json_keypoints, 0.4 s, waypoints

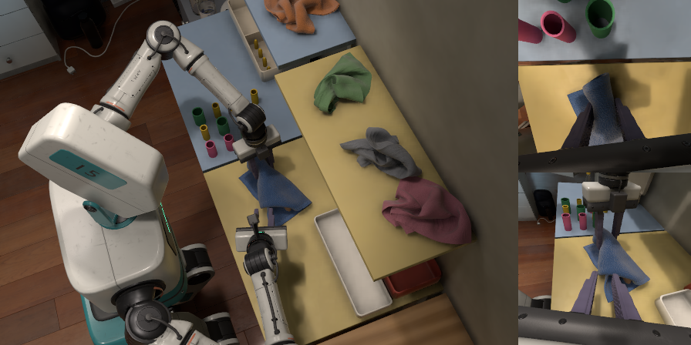R 383 23 91, 26 72 -64, 94 -34 0, 28. L 436 183 29, 1 -9 -100, 99 12 0, 40. Base. Camera 267 -600 1515, 9 46 -88, 93 -35 -9
{"right": {"points": [351.9, -63.2, 168.6, 360.2, 31.3, 91.3, 405.5, 15.1, 91.3]}, "left": {"points": [434.5, 194.0, 148.8, 466.1, 187.1, 29.4, 406.5, 179.8, 29.2]}, "base": [0.0, 0.0, 0.000]}

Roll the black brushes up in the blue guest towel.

{"right": {"points": [351.9, -63.2, 168.5, 360.2, 31.3, 91.3, 405.5, 15.1, 91.2]}, "left": {"points": [434.4, 194.1, 146.6, 469.1, 187.4, 27.3, 403.5, 179.5, 27.0]}, "base": [0.2, 0.0, 0.000]}
